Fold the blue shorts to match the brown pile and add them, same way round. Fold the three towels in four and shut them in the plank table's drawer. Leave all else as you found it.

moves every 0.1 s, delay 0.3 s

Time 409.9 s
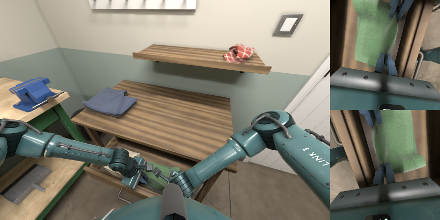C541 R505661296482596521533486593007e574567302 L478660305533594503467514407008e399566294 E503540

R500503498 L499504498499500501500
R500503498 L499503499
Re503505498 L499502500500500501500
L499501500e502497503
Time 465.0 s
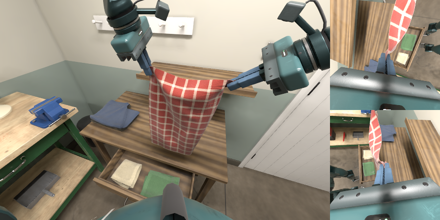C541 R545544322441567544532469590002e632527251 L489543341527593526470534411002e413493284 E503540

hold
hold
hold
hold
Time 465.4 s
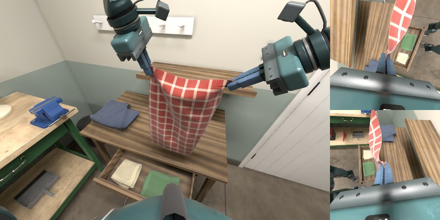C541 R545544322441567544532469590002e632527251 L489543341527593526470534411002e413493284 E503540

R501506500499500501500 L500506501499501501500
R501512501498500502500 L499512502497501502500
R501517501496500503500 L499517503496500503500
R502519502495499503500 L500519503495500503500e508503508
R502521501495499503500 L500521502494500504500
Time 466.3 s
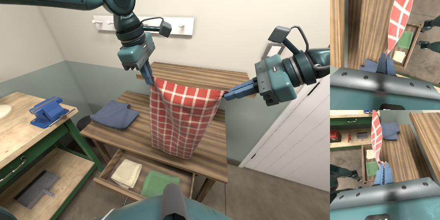C541 R546555322436567538532479592002e633532250 L489554342521596516468522408002e417496290 E503540

R502520501495500503500 L499520502495500504500e511505509
R502517501496500503500 L499517502495500503500
R501514501496500502500 L500514501496500502500
R500508500 L500508501
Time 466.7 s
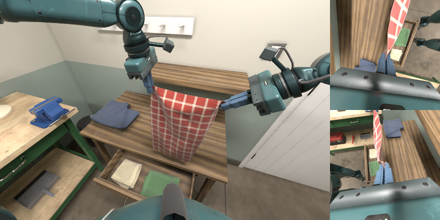C541 R547564323433567532533487594002e633535250 L488563343515598509467513406002e421500294 E503540

R500503500 L500503500499500501500
hold
hold
R500500500500500501500
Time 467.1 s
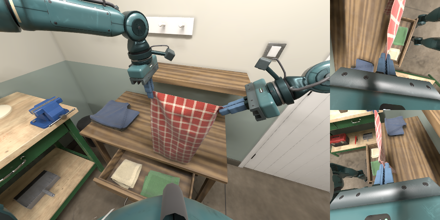C541 R547568323432567530533491594002e633536251 L488567344513599505467509406002e423502296 E503540

hold
hold
hold
hold
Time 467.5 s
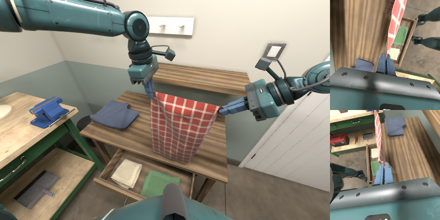C541 R547568323432566530533491594002e633536251 L488567344513599505467509406002e423501296 E503540

hold
hold
hold
hold
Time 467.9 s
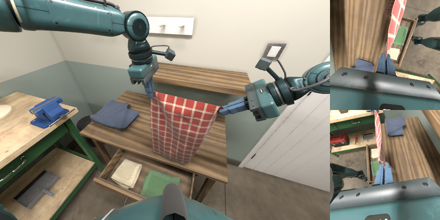C541 R547568323432566530533491594002e633536251 L488567344513599505467509406002e423501296 E503540

R500500501499504500500
R500500501498508499500e500495498 L500501501
R500501500497511499500
R499501500497513499500 L500502501
R500501501497514500500 L501502502
R500501501497515500500 L501502502
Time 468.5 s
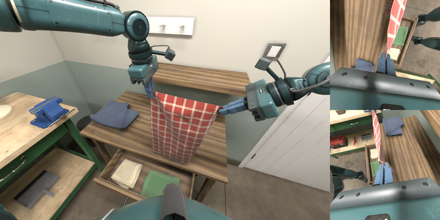C541 R547568324434568534539493592002e633534250 L488567344513599505467509406002e423502296 E503540

R500501501497516499500 L501501502
R500502501497517499500 L500502501499500501500
R500502501496517499500 L500502501
R500502502496518499500 L501502502
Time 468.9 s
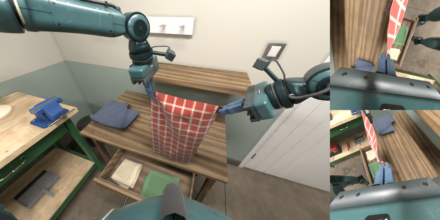C541 R547568324443570543558496582002e633533250 L489568345513599505467509406002e423502297 E503540

R500502502496518499500e494488511 L501502502
R500502502497518500500 L500503502
R500501502497518500500 L500502502
R500501502498518499500 L501502502
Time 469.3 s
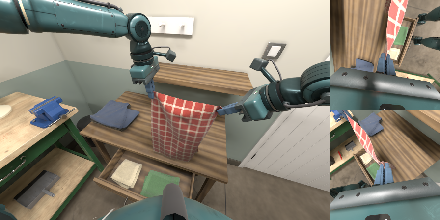C541 R547569325456573552576499565002e631530253 L489569345512599504467508406002e424503298 E503540

R500501502498517499500 L501502502
R500502502498516500500 L500502501
R500502502498516500500e489487515 L500502501499500500500
R499502501499515499500 L500502501
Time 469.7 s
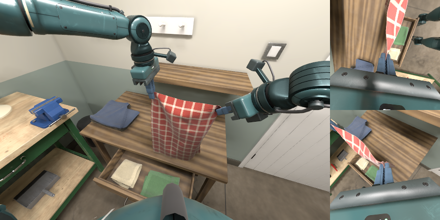C541 R547570325471576559590500544002e628525259 L489570346512599504467508406002e425503298 E503540

R499502501499514499500 L501502501
R499502501499513500500 L501502501
R500501501498512500500
R500501500499510500500 L500501501
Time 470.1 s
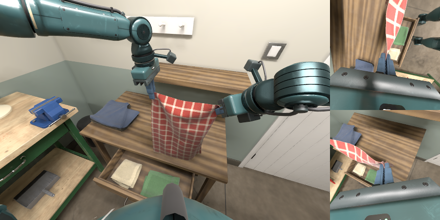C541 R546571326485577562597500523002e623520266 L489570347512599503467507406002e425504299 E503540

hold
R500501500500502500500
hold
hold
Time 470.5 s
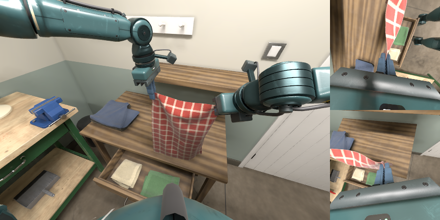C541 R546571326495578562600501507002e620518270 L489571347512599503467507406002e426504299 E503540

hold
L500500500
hold
hold
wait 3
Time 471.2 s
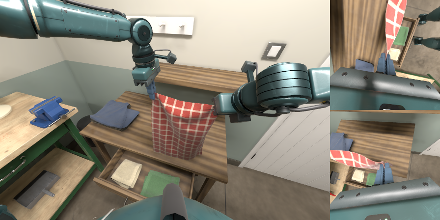C541 R546571326495578562600500507002e619518270 L489571347512599503467507406002e425504299 E503540

R500500497499500500500 L499501498
R499500495498500500500 L498501496
R499500494497500500500 L498501495499500501500e499496498
R499501494497500499500 L498501494e499496498
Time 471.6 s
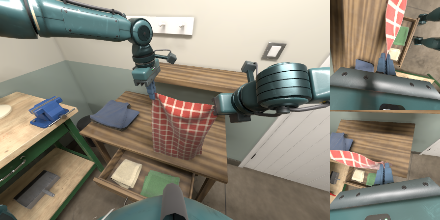C541 R546571326495579561600501507002e620518270 L489571347512599503467507406002e425504299 E503540

R499501494497500499500 L498501494e498497498
R499502494497499500500 L497502495499500500500e497499498
R499501494497499500500 L497502495
R499502494497500500500 L498502495499500500500
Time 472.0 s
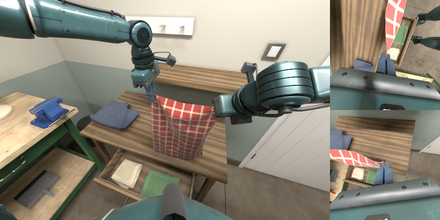C541 R546572323496581558600500507002e619517270 L489572345511599503467506406002e424503298 E503540

R499502495497500499500 L498502495
R500502496496500499500 L498503496499500500500
R500502497496500500500 L499503497498500501500
R500503497496500500500 L499503498
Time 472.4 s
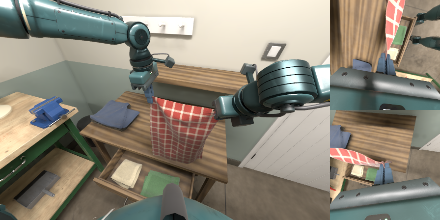C541 R546573321496584554600500508002e619517270 L488573343512599502467505406002e423503297 E503540

R501503498 L500503499
R501503499498500500500 L500504500
R500504500499500500500 L500504500501500499500
R500505501 L500505501502500499500
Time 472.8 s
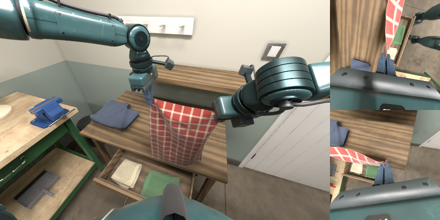C541 R546574320496587550600500508002e619517271 L487574342511599500467503406002e423504298 E503540

R501505501e499499500 L500505502
R501505501 L501505502501500500500
R501506502 L501505502501500500500
R501506503 L501506502502500499500
